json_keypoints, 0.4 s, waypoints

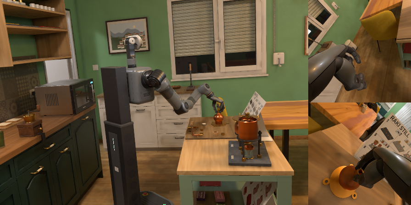R 668 -265 902, -1 0 -100, 66 -75 -1, 13, tips 17 29 123, 25 59 125, 6 59 124, -13 42 57. L 521 351 1056, 0 0 -100, -100 9 0, 17, tips 17 -23 108, 26 -69 109, 6 -44 75, -13 -40 67. Base. Camera -1166 -1654 1464, 63 75 -20, 75 -65 -8
{"right": {"points": [669.2, -265.0, 1021.9, 657.3, -252.4, 902.0, 679.3, -277.6, 901.8], "thumb": [17.0, 29.2, 123.0], "index": [24.6, 59.0, 124.9], "middle": [5.6, 59.3, 123.9], "ring": [-13.5, 41.8, 56.7]}, "left": {"points": [521.2, 351.3, 1176.4, 502.6, 353.1, 1056.4, 539.3, 349.9, 1056.3], "thumb": [17.3, -23.3, 108.1], "index": [26.0, -69.2, 108.7], "middle": [5.6, -44.0, 74.7], "ring": [-13.1, -40.4, 66.5]}, "base": [0.0, 0.0, 0.000]}

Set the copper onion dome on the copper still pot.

{"right": {"points": [658.6, -280.2, 1092.0, 651.2, -273.1, 972.0, 664.3, -288.4, 972.0], "thumb": [22.8, 68.8, 103.2], "index": [22.6, 36.6, 115.0], "middle": [5.6, 40.5, 114.1], "ring": [-13.4, 41.9, 56.6]}, "left": {"points": [521.3, 350.8, 1176.4, 502.7, 352.7, 1056.5, 539.4, 349.4, 1056.4], "thumb": [17.4, -22.6, 108.1], "index": [26.0, -68.7, 108.6], "middle": [5.6, -44.0, 74.8], "ring": [-13.3, -40.2, 66.0]}}
